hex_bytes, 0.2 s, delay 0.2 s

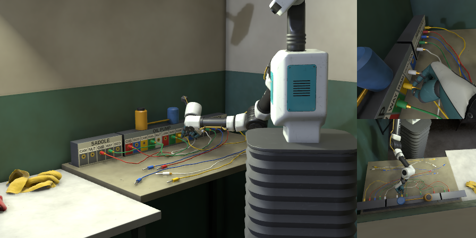R 22 571 2411, -58 71 41, 72 21 66, 0, tips 12 37 124, 16 55 125, 6 44 67, -10 41 59, -21 41 54. Base. Camera 1442, 0 20 98, 100 1 0

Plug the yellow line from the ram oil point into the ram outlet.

800802808800800800FFF8008008008008008008007FF8168008008007FC803815800800800
